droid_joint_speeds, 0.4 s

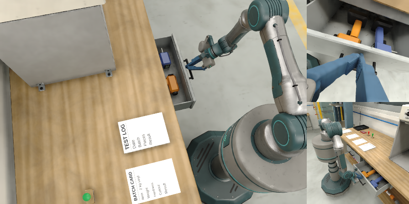R joints 49 75 93 75 47 16, 499 -268 92, 51 50 -70, 70 -71 0, 0. Torso joints 236. Camera 344 411 1332, 16 -31 -94, -86 -52 2

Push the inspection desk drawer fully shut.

[-0.35, 0.00, -0.01, 0.32, -0.07, 0.03, 1.00, 0.000]
